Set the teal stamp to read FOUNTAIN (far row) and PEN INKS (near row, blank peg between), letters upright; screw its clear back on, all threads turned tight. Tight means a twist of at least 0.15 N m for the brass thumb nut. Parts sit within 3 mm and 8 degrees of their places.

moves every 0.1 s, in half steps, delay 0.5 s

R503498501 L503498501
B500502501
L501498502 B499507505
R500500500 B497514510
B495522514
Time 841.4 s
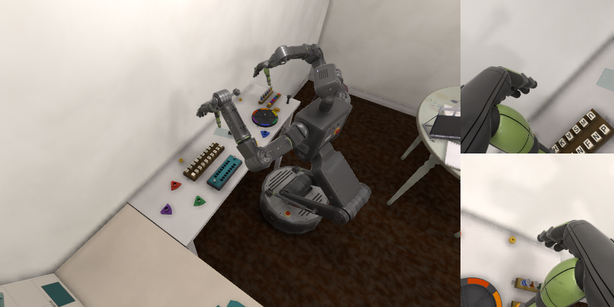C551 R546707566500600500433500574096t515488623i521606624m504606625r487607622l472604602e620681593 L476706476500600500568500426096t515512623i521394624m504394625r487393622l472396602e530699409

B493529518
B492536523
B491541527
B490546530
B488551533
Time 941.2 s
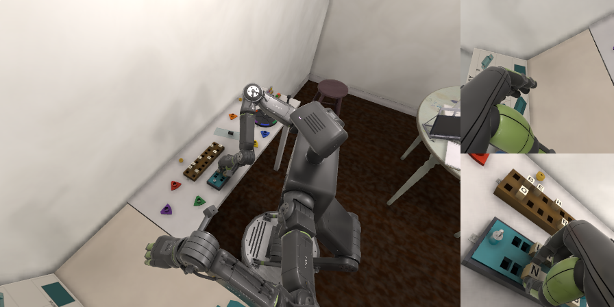C551 R494760434498600501419498558006t516532624i517560626m507545563r489543556l478542551e525674484 L462677303500600499595500468096t515512623i521394624m504394625r487393622l472396602e542670270

Rt501504499i500496499
R501490502t500499500i500501500
R501474502t500497500i500503500
R501458502t500495500i500505500
R497454502t499494500i499506500m500499505r500498504l501498503
R477464505t499497500m500498507r500499504l501497505
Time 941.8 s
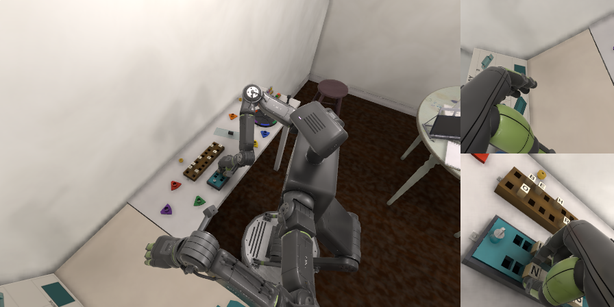C551 R494761434498600501419498558006t516532624i517560626m507545563r489543556l478542551e525675484 L462677303500600499595500468096t515512623i521394624m504394625r487393622l472396602e542670270

R458482508m500498508r500498507l501498506
R433492510501498502500m499500506
R415498512r500501503l500500504
R407500515r500500502l500500502
R407500515m500501502r500500502l500500502
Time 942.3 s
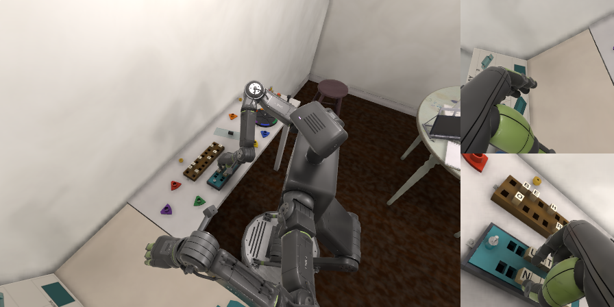C551 R493754434498600501419498558014t516526624i516566626m507544564r490542557l478542551e527671485 L462677303500600499595500468096t515512623i521394624m504394625r487393622l472396602e542670270

R412508514498498501500
R421516510l501500501
R444520510r500499501
R466518506
R488512503
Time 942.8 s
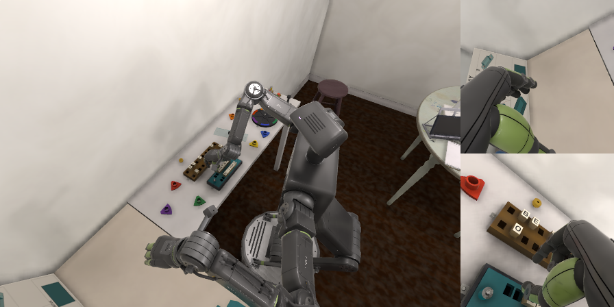C551 R474752437498600502418497558016t515525624i515569626m506543573r490541564l478539558e526672484 L462677303500600499595500468096t515512623i521394624m504394625r487393622l472396602e542670270

R498504501501500502500
hold
hold
R503508501
R503520501
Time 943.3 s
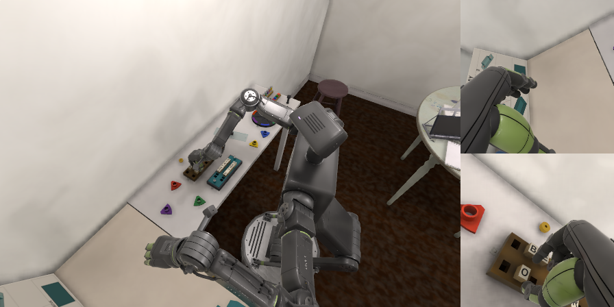C551 R456756440498600501418498557016t515525624i515569626m506544574r490540566l479539560e522678480 L461678303500600499595500468096t515512623i521394624m504394625r487393622l472396602e542670270

R503524501
R503520501t500504500i500494499
R503512501
R502504503i500494500
R502500503t500503500i500496500
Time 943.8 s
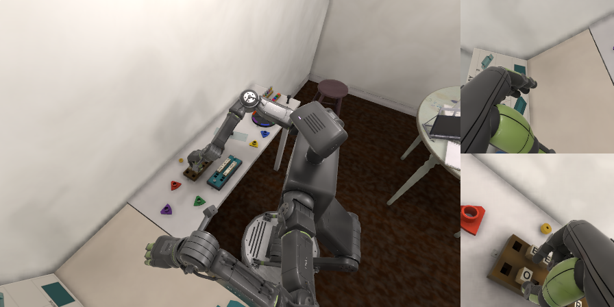C551 R455757440498600502418497557016t515525624i515569626m506544574r490540566l479539560e522679479 L462677303500600499595500468096t515512623i521394624m504394625r487393622l472396602e542670270

Rt500503500i500496500
R503494501t500503500i501495500
R503488501i500496499
R503482501t500509498i501490497m500500497r500501498l500500498
R503478501t501515495i502485494r500500497
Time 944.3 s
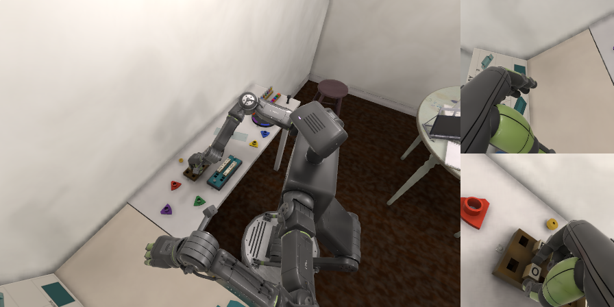C551 R455762439498600502418497557010t515529624i516564625m506544574r490540566l479539560e521682479 L462677303500600499595500468096t515512623i521394624m504394625r487393622l472396602e542670270

R501472502t501516495m500500497l501500497
R503466501t502517494i503484494m500500497r500500497
R509458499t502517495m500500497r500500497l501501497
R517454501m500500497r500500497
R535466499m500500497r500500497l500500498
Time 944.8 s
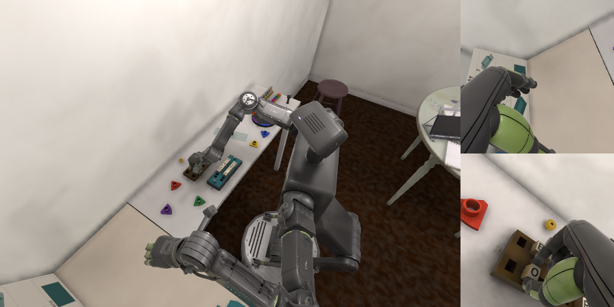C551 R455760440498600502418497557007t515530625i516560625m506544574r490540566l479539559e521681479 L462677303500600499595500468096t515512623i521394624m504394625r487393622l472396602e542670270

R556484495m500500497r500501497l500500498
R572496494
R582500495m500500497r500501498l500501498
R581504493
R572506494
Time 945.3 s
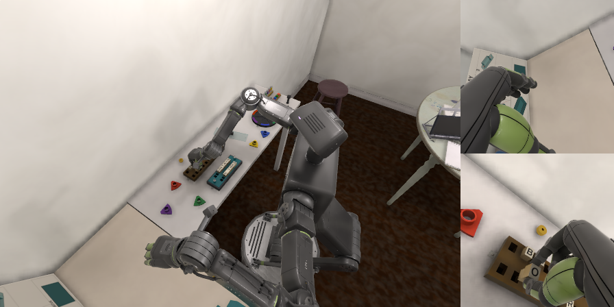C551 R456753439498600502418497557006t515531624i516559625m506544569r490540561l479540555e523676481 L462677303500600499595500468096t515512623i521394624m504394625r487393622l472396602e542670270

R552508495m500501498r500501499l500501499
R532506498
R516504499
R506500501r499501499
hold
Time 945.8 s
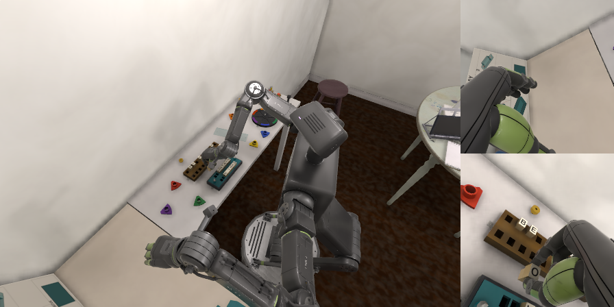C551 R475750437497600502418497557006t515531624i516559625m506544564r490541558l478541552e527671486 L462677303500600499595500468096t515512623i521394624m504394625r487393622l472396602e542670270

hold
hold
R503502501500502500500
R501508502499504498500
R501510502
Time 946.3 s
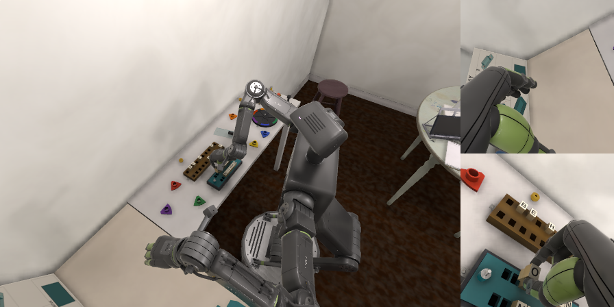C551 R483751437498600502418497557007t515531624i516559625m506545562r490542557l478542551e528671487 L462677303500600499595500468096t515512623i521394624m504394625r487393622l472396602e542670270

R501510502
R501510502
R503510501
R502508499
R501508502
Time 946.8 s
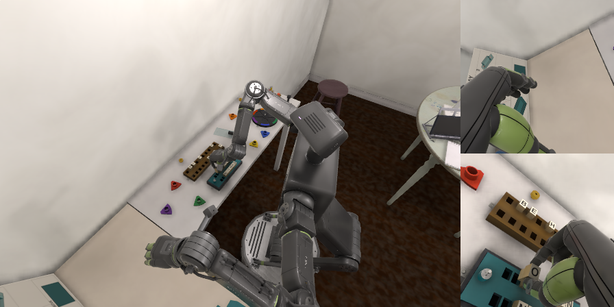C551 R483753437499600501419498558007t515531624i516559625m506545562r489542556l478542551e528672486 L462677303500600499595500468096t515512623i521394624m504394625r487393622l472396602e542670270

R501510502
R501510502
R503510501t503517495i502485495
R503508501
R503508501
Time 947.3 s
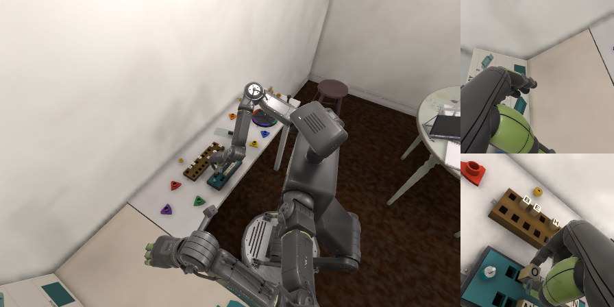C551 R483756436499600501419498558007t515531624i516559625m506545562r489542556l478542551e527674486 L462677303500600499595500468096t515512623i521394624m504394625r487393622l472396602e542670270

R501510502
R501510502
R501508502
R501504502
hold
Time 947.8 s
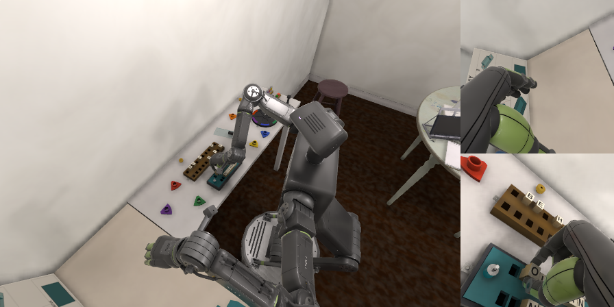C551 R483758437499600501419498558006t516532624i516560626m506545562r489542556l478542551e526676485 L462677303500600499595500468096t515512623i521394624m504394625r487393622l472396602e542670270

hold
R503500501t502512497i502487496
Rt500504499i500496499
R501490502t500499500i500501500
R501474502t500497500i500503500
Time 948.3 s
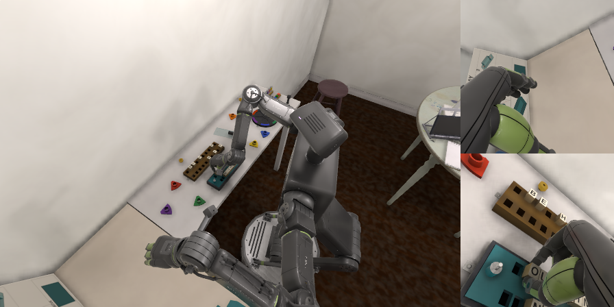C551 R483761437499600501419498558006t516532624i516560626m506545562r489542556l478542551e525677485 L462677303500600499595500468096t515512623i521394624m504394625r487393622l472396602e542670270

R501458502t500495500i500505500
R498452504t500494500i500507500m500499505r500500503l501498502
R482464512t499497500i499505500m500498507r500499504l500499502
R464482518m500498508r500498507l501498505
R444492527m500498504r500500504l500500504
R427498535501498502500t500501500i500499500m500499503r500500504l500499502
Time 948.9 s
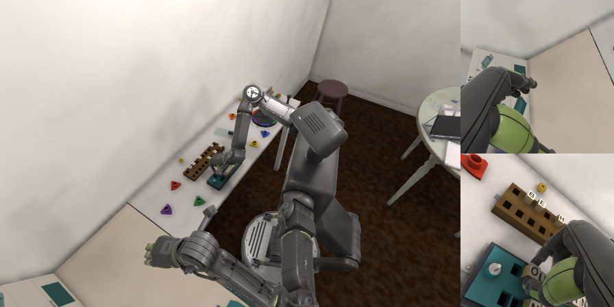C551 R483759437498600501419498558009t516530624i516562626m506545562r489542556l478542551e526676485 L462677303500600499595500468096t515512623i521394624m504394625r487393622l472396602e542670270

R422500538m500500502l500500502
R420500538m500501503r500500502
R425506534499498503500m500501502r500500502
R433516533l501500502
R452520526m500501501r500499501
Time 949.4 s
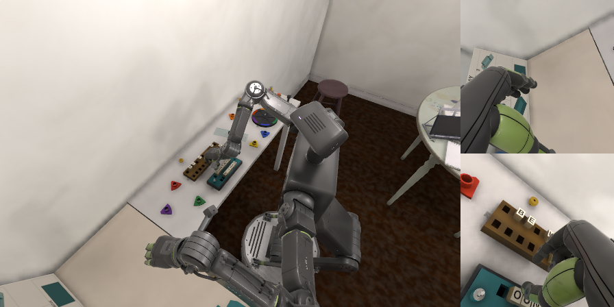C551 R475752440499600501419498558016t515525624i515569626m506543570r490541562l478540556e528673487 L462677303500600499595500468096t515512623i521394624m504394625r487393622l472396602e542670270

R471518514
R489512505
hold
hold
hold
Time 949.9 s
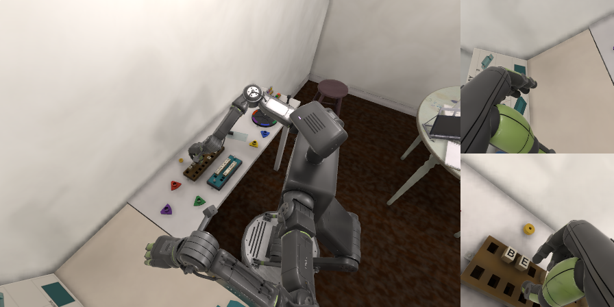C551 R454754450498600502418497557015t515526624i515568626m507543573r490541565l478540558e526678486 L462677303500600499595500468096t515512623i521394624m504394625r487393622l472396602e542670270

R503508501
R503520501
R503524501
R501520502t500505500i500493500
R501512502
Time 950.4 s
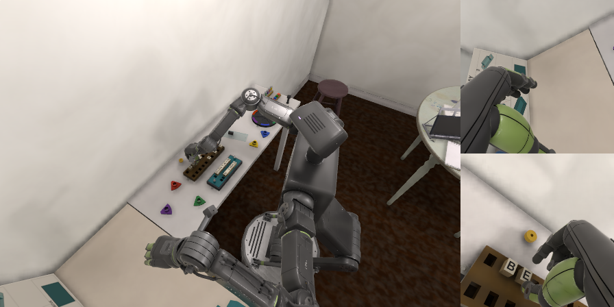C551 R450757451497600502418497557015t515526624i515568626m507544574r490540566l479540559e524681485 L462677303500600499595500468096t515512623i521394624m504394625r487393622l472396602e542670270

Rt500505500i501492499
R503498501t500504500i501493499
Rt500503499i501495499
R503494501t500509497i501490497m500500498r500500498l500500498
R501490502t501515495i502484494m500500497r500500497
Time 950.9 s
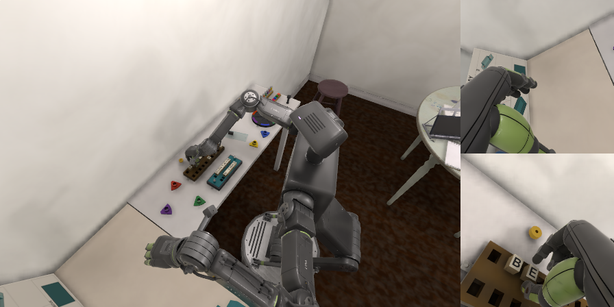C551 R450761451497600502418497557013t515527624i515567626m507544574r490540566l479540559e524684485 L461677303500600499595500468096t515512623i521394624m504394625r487393622l472396602e542670270

R502482503t502516495i503483494m500500497l501500497
R504478502t502517495i503483494m500500497r500500497
R503472501m500500497r500500497l501501498
R503466501m500500497l500500498
R509456496m500500497r500500497l500500498
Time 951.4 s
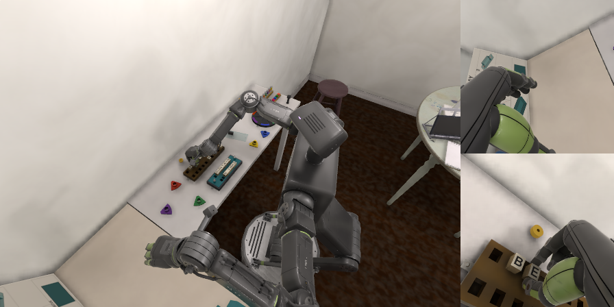C551 R450762451497600502418497557007t515530624i516560626m507544574r490540566l479540559e523684485 L462677303500600499595500468096t515512623i521394624m504394625r487393622l472396602e542670270

R521454491
R541466483m500500497r500501497l500501498
R563486472
R579496464m500500497r500501498l500501498e509478503
R591498456e506474494
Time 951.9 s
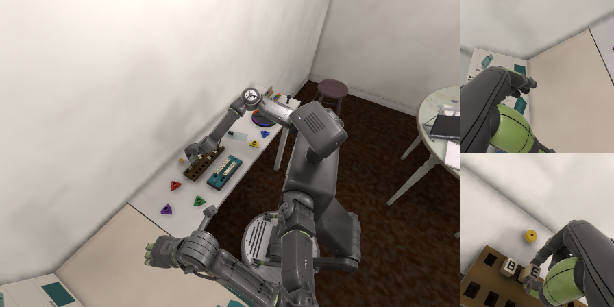C551 R450756451497600502418497557006t515531624i516559626m507544569r490540561l479540555e525681486 L462677303500600499595500468096t515512623i521394624m504394625r487393622l472396602e542670270

R597498454e503480493
R597500454m500501498r500501499l500501499e498486489
R591504456
R579508461
R558508472r500501499
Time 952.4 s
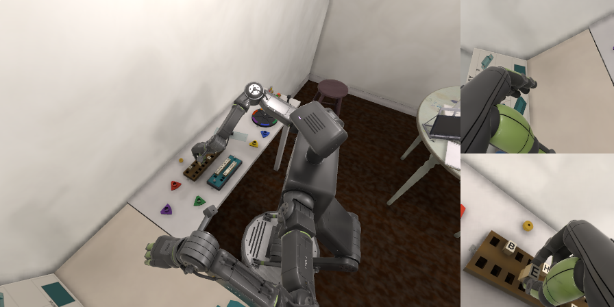C551 R460750446497600502418496557006t515531624i516559626m507544565r490541558l478541553e528674488 L462677303500600499595500468096t515512623i521394624m504394625r487393622l472396602e542670270

R539506482
R517504494
hold
hold
R501498502
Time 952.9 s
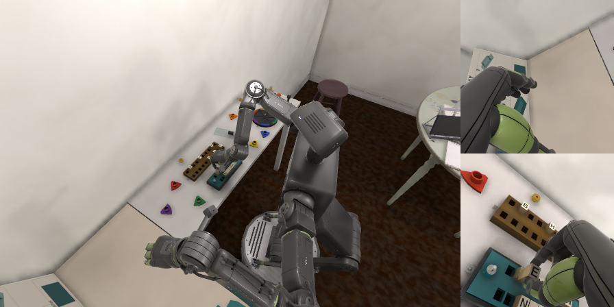C551 R486750433496600502418496557006t515531624i516559626m507545562r490542556l478542551e527671485 L462677303500600499595500468096t515512623i521394624m504394625r487393622l472396602e542670270

hold
R501502502
R501506502
R501510502
R501510502
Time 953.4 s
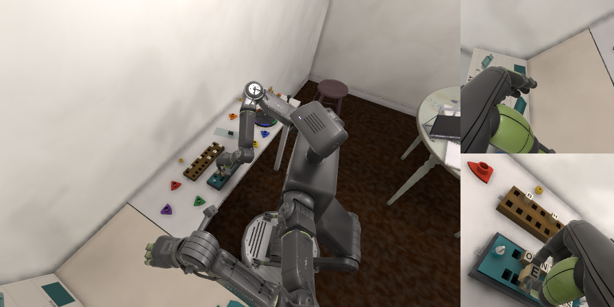C551 R491751431497600502418497557006t515531624i516559626m507545562r490543556l478542551e526671483 L462677303500600499595500468096t515512623i521394624m504394625r487393622l472396602e542670270

R501510502
R501510502
R503510501
R503510501
R501510502
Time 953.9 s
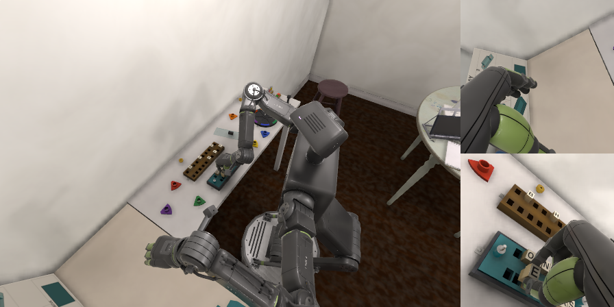C551 R491753431497600502418497557006t515531624i516559626m507545562r490543556l478542551e526672483 L462677303500600499595500468096t515512623i521394624m504394625r487393622l472396602e542670270

R501508502
R501508502
R503510501
R503510501
R501510502
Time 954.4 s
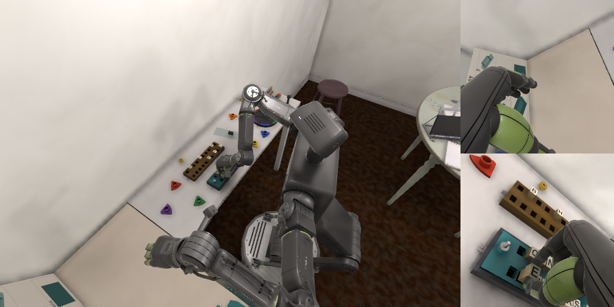C551 R491756431497600502418497557006t515531624i516559626m507545562r490543556l478542551e525674482 L462677303500600499595500468096t515512623i521394624m504394625r487393622l472396602e542670270

R501510502
R501508502
R501504502
hold
Rt503517494i502484494
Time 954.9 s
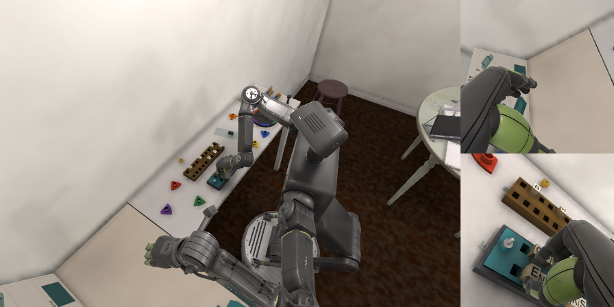C551 R491759431497600502418497557006t515531624i516559626m507545562r490543556l478542551e524676482 L462677303500600499595500468096t515512623i521394624m504394625r487393622l472396602e542670270

hold
Rt502513496i502488496
R503500501t500504499i501496499
Rt499499500i500501500
R501488502t500497500i500503500
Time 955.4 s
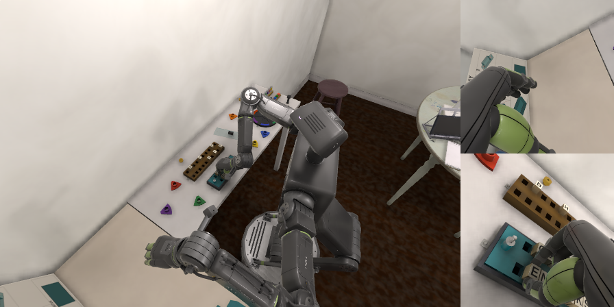C551 R491761431497600502418497557006t515531624i516559626m507545562r490543556l478542551e523677482 L462677303500600499595500468096t515512623i521394624m504394625r487393622l472396602e542670270

R501474502t500495500i500505500
R502460503t500494500i500508499m500499505r500500503l501498502
R503456508t499497500i499505499m500499504r500499504l500499503
R495464522t499500500i499503500m500498508r500498507l501498506
R490480540m499499507r500499504l500499503
